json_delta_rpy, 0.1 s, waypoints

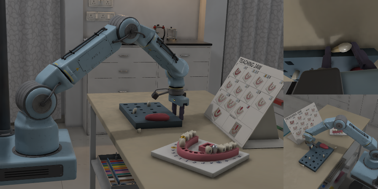R 637 211 20, 1 0 -100, 18 -98 0, 47. Base. Camera 41 -1372 494, 26 94 -23, 96 -26 3

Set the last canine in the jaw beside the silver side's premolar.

{"arm": {"position": {"x": -0.3, "y": -1.4, "z": 22.0}, "rotation": {"roll": 0.1, "pitch": -0.1, "yaw": 0.3}, "grip": 0.57}, "base": {"forward": 0.0, "left": 0.1, "turn_left": 0.0}}
